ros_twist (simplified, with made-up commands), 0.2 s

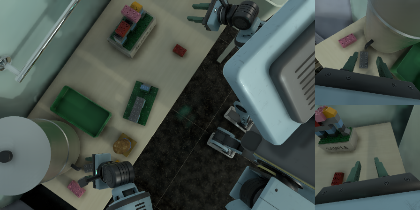R 549 -187 81, 80 15 -58, 18 -98 0, 41. L 541 511 77, 52 39 -76, 60 -80 0, 54. Base. Camera 409 249 1014, 6 -7 -100, -83 -56 -1

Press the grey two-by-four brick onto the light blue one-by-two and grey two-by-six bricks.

right_twist: {linear: {x: 0.000, y: 0.000, z: 0.000}, angular: {x: 0.00, y: 0.00, z: 0.00}}
right_gripper: {position: 0.041}
left_twist: {linear: {x: 0.002, y: 0.021, z: -0.094}, angular: {x: 0.00, y: 0.01, z: 0.05}}
left_gripper: {position: 0.054}
cmd_vel: {linear: {x: 0.000, y: 0.000}, angular: {z: 0.00}}
